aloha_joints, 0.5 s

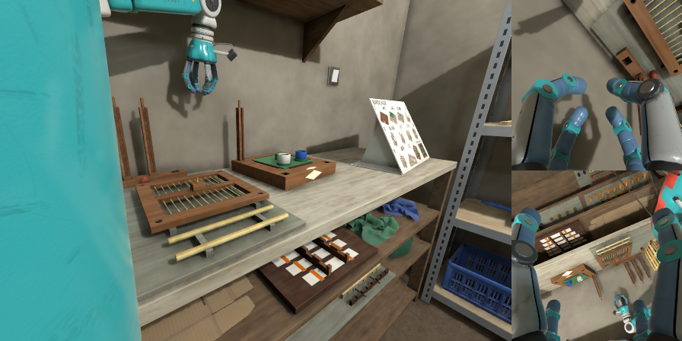R joints 78 80 -46 112 137 -81 -61, 367 -203 296, -15 62 -77, -39 68 62, 126, tips 0 -73 123, 72 0 123, 0 72 123, -72 0 123. L joints 103 103 -91 68 -90 100 -103, 371 713 282, -1 25 -97, 6 -97 -25, 32, tips 0 23 123, 23 0 123, 0 -23 123, -23 0 123. Torso joints 377. Base. Head 55 16. Camera 131 77 215, 55 79 -28, 82 -57 0
[1.792, 1.790, -1.583, 1.185, -1.577, 1.751, -1.794, 0.25, 0.000, 0.023, 0.123, 0.023, 0.000, 0.123, 0.000, -0.023, 0.123, -0.023, 0.000, 0.123, 1.363, 1.402, -0.808, 1.958, 2.392, -1.407, -1.059, 1.00, 0.000, -0.073, 0.123, 0.072, 0.000, 0.123, 0.000, 0.072, 0.123, -0.072, 0.000, 0.123, 0.377, 0.000, 0.000, 0.000, 0.960, 0.281]

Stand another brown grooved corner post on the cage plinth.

[1.790, 1.781, -1.584, 1.177, -1.576, 1.749, -1.795, 0.26, 0.000, 0.023, 0.123, 0.023, 0.000, 0.123, 0.000, -0.023, 0.123, -0.023, 0.000, 0.123, 1.364, 1.396, -0.811, 1.950, 2.389, -1.409, -1.061, 1.00, 0.000, -0.073, 0.123, 0.072, 0.000, 0.123, 0.000, 0.072, 0.123, -0.072, 0.000, 0.123, 0.377, -0.088, 0.000, 0.000, 0.960, 0.281]
